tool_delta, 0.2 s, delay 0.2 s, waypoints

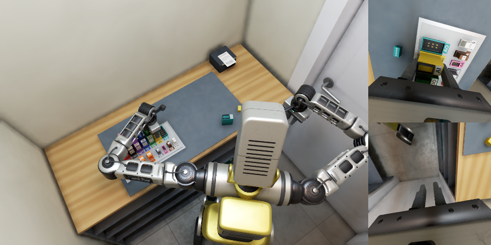R 417 1116 604, 0 100 0, -60 0 80, 20. L -230 1220 619, 0 100 1, 54 0 -84, 55. Base. Camera 1301, -6 88 48, 100 6 0

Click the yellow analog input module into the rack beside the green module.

R500500500499500500500 L499500499500499500510 B500500500
